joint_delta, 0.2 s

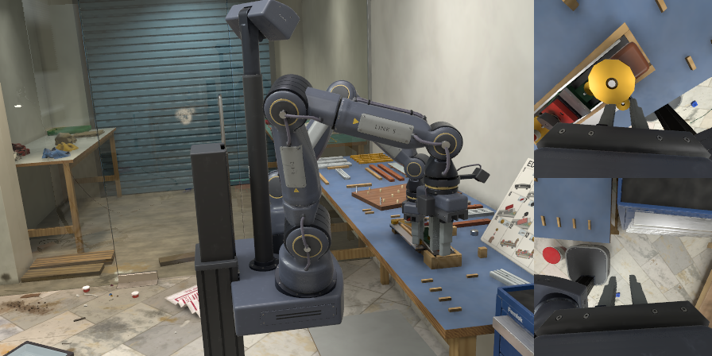R joints 12 -8 -11 107 -21 74 -27, 302 -400 1089, 0 0 -100, 16 -99 0, 23. L joints -23 41 0 100 -25 50 -2, 446 49 928, 0 0 -100, -69 -73 0, 24. Torso joints 531. Base. Camera -147 -1337 1499, 10 97 -24, 99 -12 -6

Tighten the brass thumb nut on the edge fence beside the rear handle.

L550503568498449518259496 B500500500
